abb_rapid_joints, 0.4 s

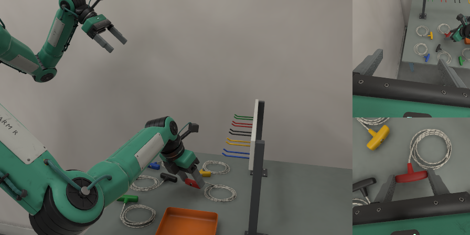R joints 39 20 -57 88 -157 71 28, 670 -71 47, 50 11 -86, 40 -91 11, 64. L joints 36 55 -6 137 -113 93 13, 509 293 434, 67 -29 -68, -53 -83 -18, 110. Torso joints 737. Camera 353 -878 511, 30 91 -29, 95 -31 0
T_ROB_R: MoveAbsJ [39.3,20.4,-57.2,87.8,-156.7,71.0,27.7], vmax, fine, tool0;
T_ROB_R: g_MoveTo 63.9;
T_ROB_L: MoveAbsJ [35.5,55.2,-5.9,136.7,-112.8,92.9,12.7], vmax, fine, tool0;
T_ROB_L: g_MoveTo 110.0;
Set_torso [737.4];

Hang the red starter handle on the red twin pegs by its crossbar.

T_ROB_R: MoveAbsJ [48.0,21.9,-65.5,89.7,-152.1,75.8,7.1], vmax, fine, tool0;
T_ROB_R: g_MoveTo 54.2;
